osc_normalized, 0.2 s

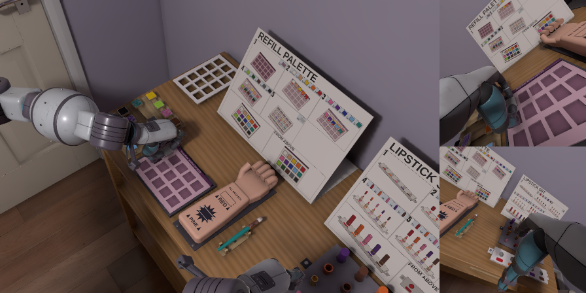R 626 -298 181, 0 0 -100, 100 0 0, 119, tips 21 -14 152, 30 130 154, 6 130 155. L 696 231 16, 13 10 -99, -99 -7 -13, 10, tips 25 -37 133, 26 -80 136, 9 -55 81. Camera 402 -493 1083, 33 49 -81, 83 -55 0

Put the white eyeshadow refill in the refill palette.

[0.000, 0.000, 0.000, 0.000, 0.000, 0.000, -1.00, 0.000, 0.000, 0.000, 0.000, 0.000, 0.000, 0.000, 0.000, 0.000, 0.000, 0.000, 0.013, 0.000, 0.000, 0.000, 0.83, 0.003, 0.010, 0.005, -0.001, -0.026, 0.007, 0.000, 0.000, 0.000]
